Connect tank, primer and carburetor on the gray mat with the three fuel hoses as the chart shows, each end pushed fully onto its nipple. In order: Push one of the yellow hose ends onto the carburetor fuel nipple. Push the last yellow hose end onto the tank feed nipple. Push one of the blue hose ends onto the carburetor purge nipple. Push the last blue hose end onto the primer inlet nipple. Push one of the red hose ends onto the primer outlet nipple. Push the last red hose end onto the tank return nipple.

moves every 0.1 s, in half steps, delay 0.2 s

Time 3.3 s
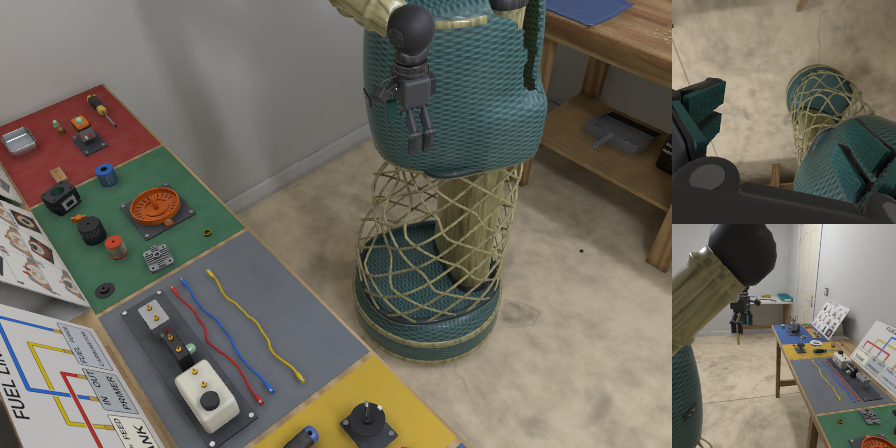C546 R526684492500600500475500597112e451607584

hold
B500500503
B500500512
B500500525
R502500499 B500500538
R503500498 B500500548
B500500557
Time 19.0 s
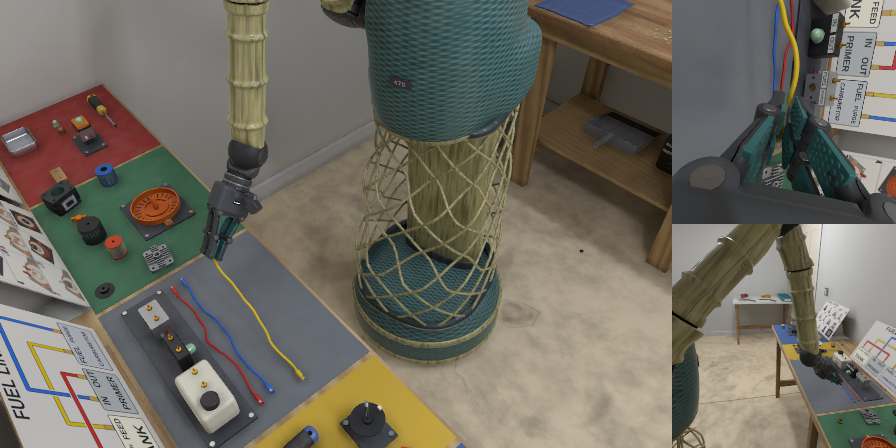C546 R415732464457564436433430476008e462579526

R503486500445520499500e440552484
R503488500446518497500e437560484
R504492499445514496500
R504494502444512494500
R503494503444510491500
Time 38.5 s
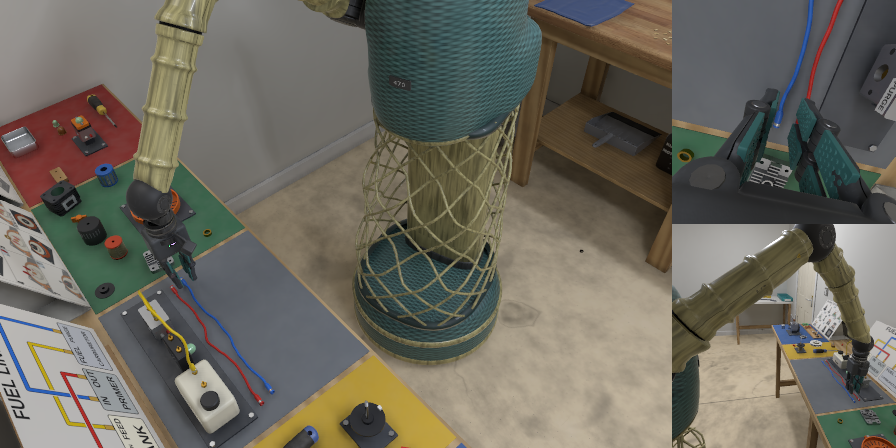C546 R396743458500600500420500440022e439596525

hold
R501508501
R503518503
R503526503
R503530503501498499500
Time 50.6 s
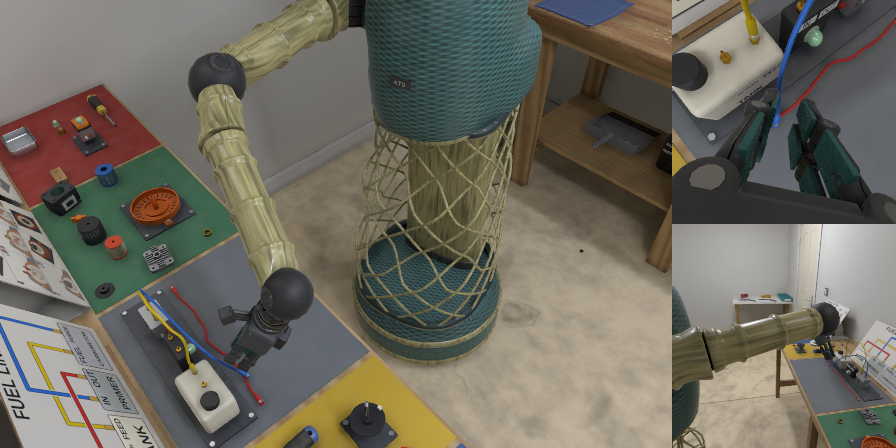C546 R436740401450586508527507596022e431654506

hold
hold
hold
R496504501500496497500
R491512505499488493500
R487518506496482487500
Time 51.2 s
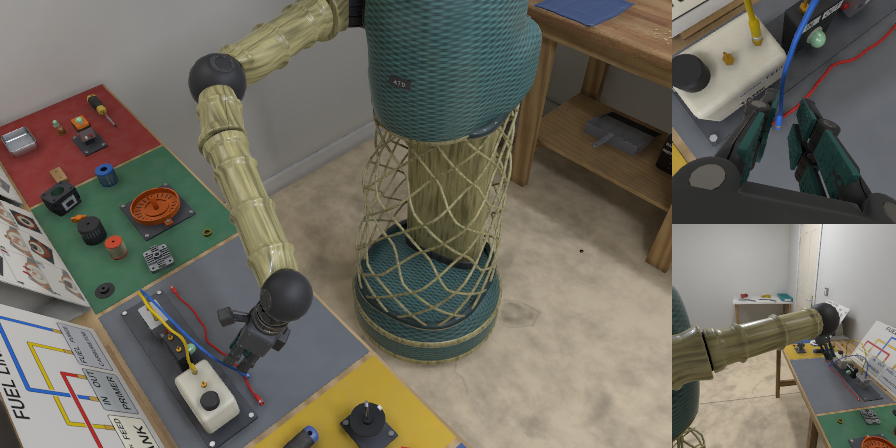C546 R436740401449586507526508596022e431655506

R488522505495478483500
R487524504497476481500
R489526502498478483500
R490526501499486490500
R490522501
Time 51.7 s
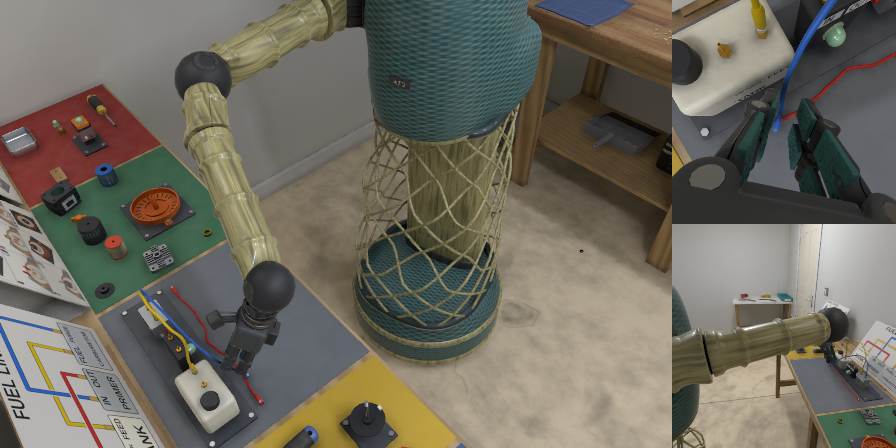C546 R433745402460591497510508599022e421657513

R493516498
R496510498
hold
hold
hold
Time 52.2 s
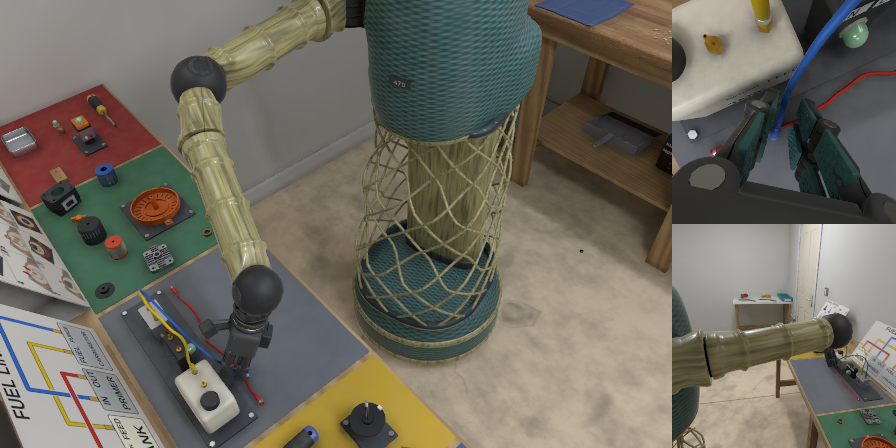C546 R431750401464593494505508600022e419660515

hold
hold
hold
hold
hold
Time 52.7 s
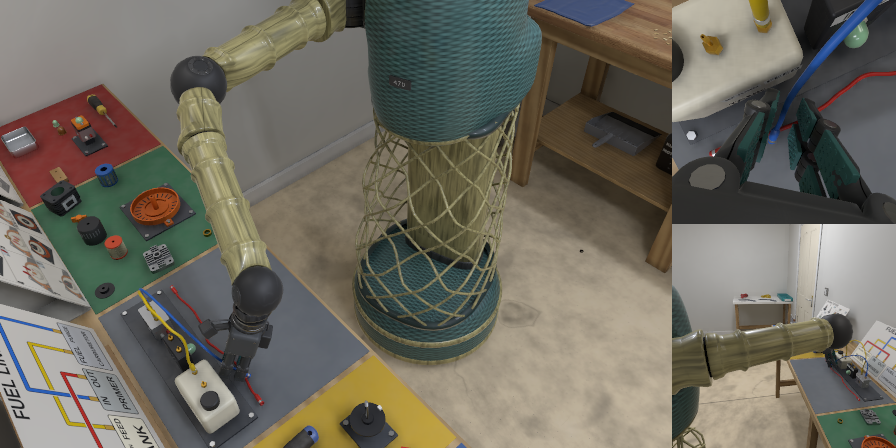C546 R431750402464593494505508600022e419660515

hold
R500500500499500499478
hold
hold
hold
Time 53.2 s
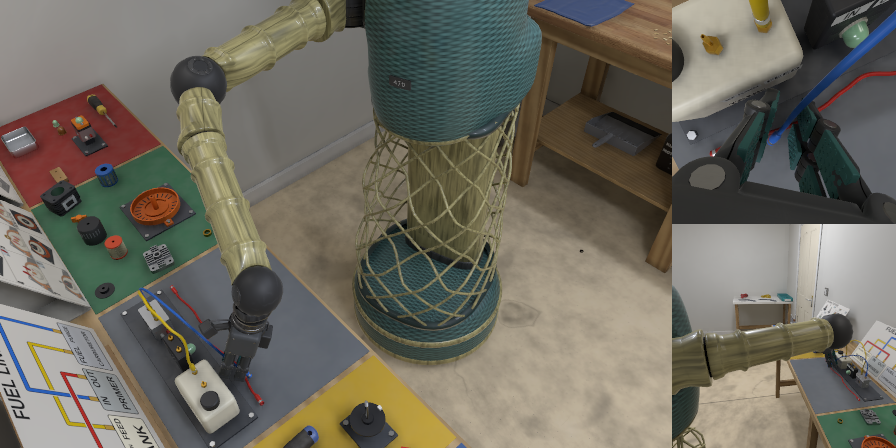C546 R431750402464593494505508600022e419660515

hold
hold
R501496501
R499482501
R496464501500498503500
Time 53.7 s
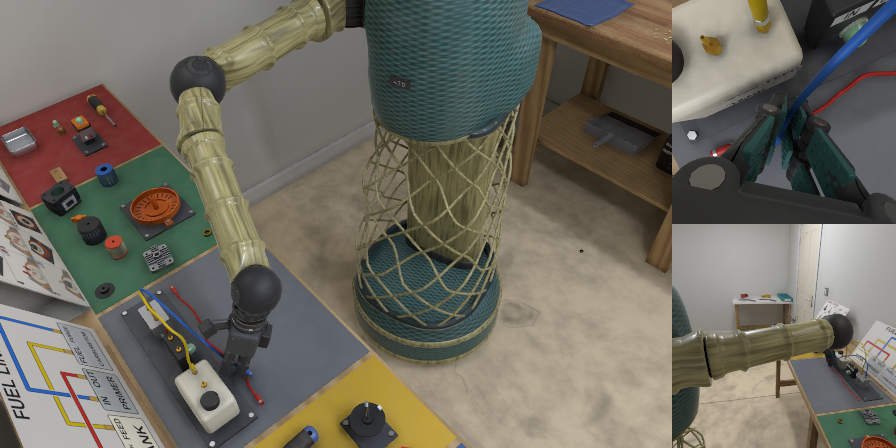C546 R431750402465593494505508600007e418660515

R490444507495492512500
R485432513490486525500
R481436517488480532500
R475448517487474536500e480444529
R469458517487472539500e481448530
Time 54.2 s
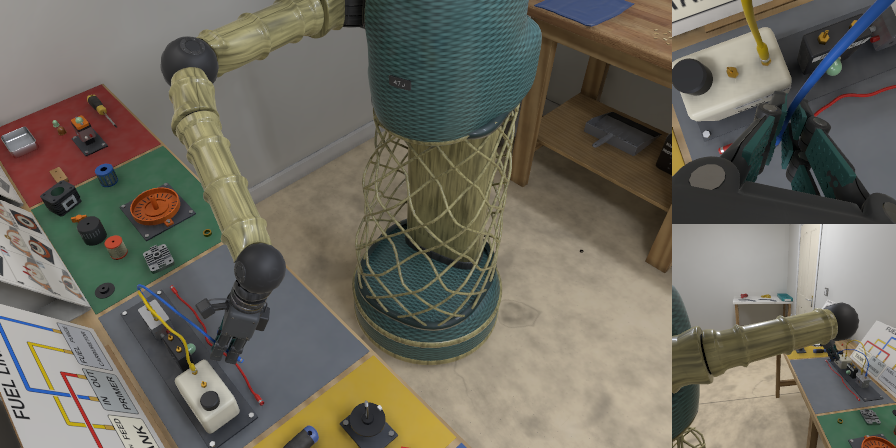C546 R428737404454587486495514599007e416651518

R468464518490472539500e484454528
R467470517492470539500
R464476514492468539500
R463484512494468538500
R461490508498466537500
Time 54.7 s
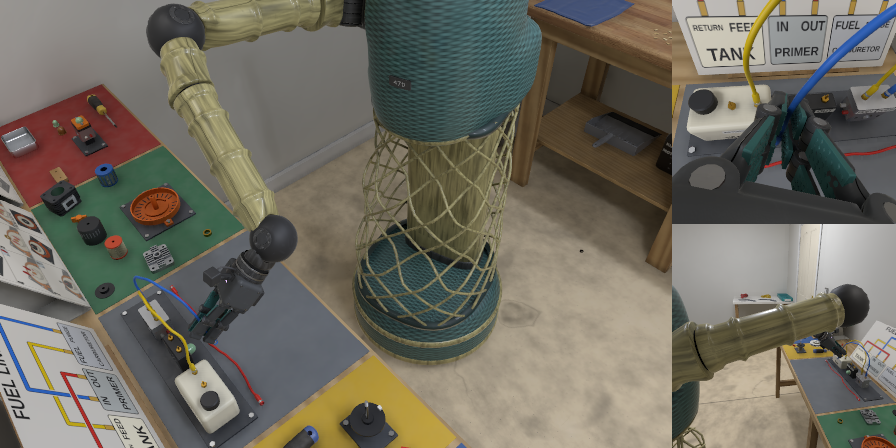C546 R419727408433564462463516591007e411637526

R460496504500464535500
R459500497500464530500
R461504490500476518500
R467504484500488506500
R484504488e490512507
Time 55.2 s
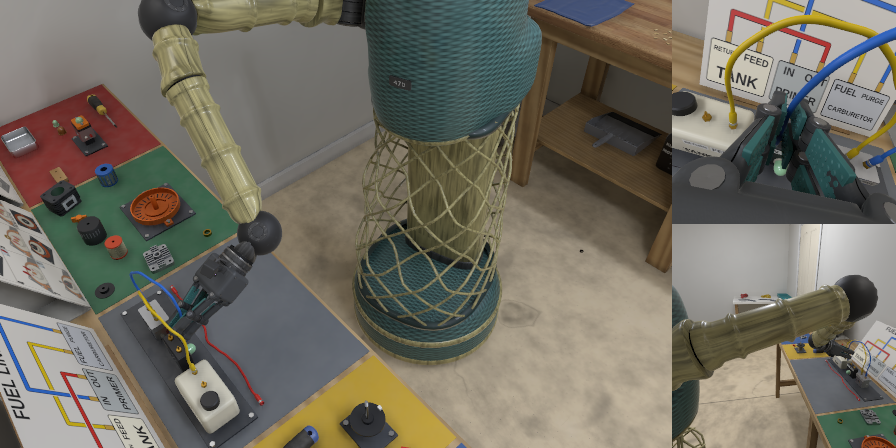C546 R408725409433541439433501574007e407631532

hold
R501500501500500500500
hold
R500500500501500499500
R497502497507500493500
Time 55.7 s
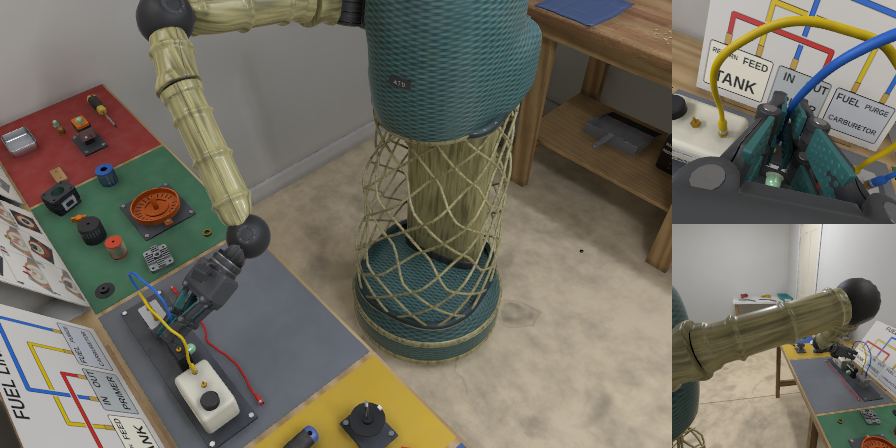C546 R405726407434541436430500572007e406632533

R493502495512500489500
R494502497509500489500
hold
R501506501
R501508501
